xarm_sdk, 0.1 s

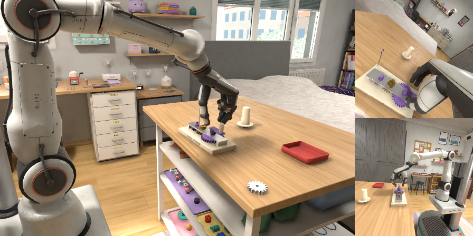R 619 62 105, -2 -1 -100, 100 -1 -2, 46, tips 21 33 177, 34 100 178, 9 99 178, -14 57 94, -31 55 84. Base. Camera 89 -616 393, 46 83 -32, 88 -48 0
arm.set_servo_cartesian([619.2, 61.5, 105.2, -179.1, 0.4, 89.4])
arm.set_gripper_position(285)
arm.move_thumb(21.4, 32.7, 176.5)
arm.move_index(33.6, 100.1, 178.0)
arm.move_middle(9.2, 99.4, 177.7)
arm.move_ring(-13.9, 57.3, 94.0)
arm.move_little(-30.5, 55.3, 84.5)
base.move(0.0, 0.0, 0.0)

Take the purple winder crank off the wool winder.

arm.set_servo_cartesian([619.3, 61.1, 86.1, -179.4, 0.7, 88.8])
arm.move_thumb(21.3, 32.8, 176.5)
arm.move_index(33.9, 99.6, 178.0)
arm.move_middle(9.3, 99.9, 177.8)
arm.move_ring(-14.0, 57.1, 93.3)
arm.move_little(-30.3, 55.4, 84.2)
base.move(-0.2, 0.1, 0.0)
